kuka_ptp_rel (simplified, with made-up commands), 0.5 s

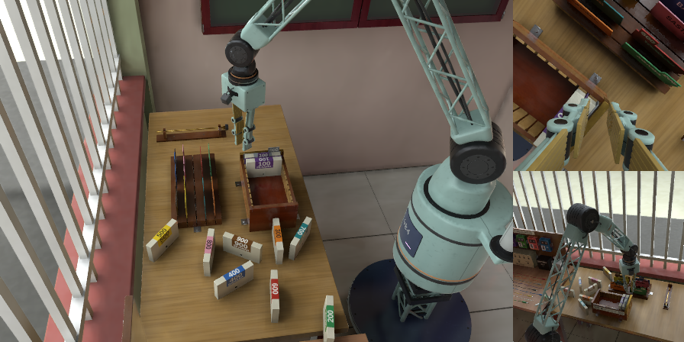R joints 25 30 112 1 38 -57, 657 -289 177, 0 1 -100, 52 -85 -1, 27. Torso joints 91. Base. Camera 798 876 1156, -12 -71 -69, -99 14 2

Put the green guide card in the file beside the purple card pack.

PTP_REL {A1 0.52, A2 3.40, A3 -5.56, A4 0.00, A5 1.95, A6 43.35}
GRIP(13.8)
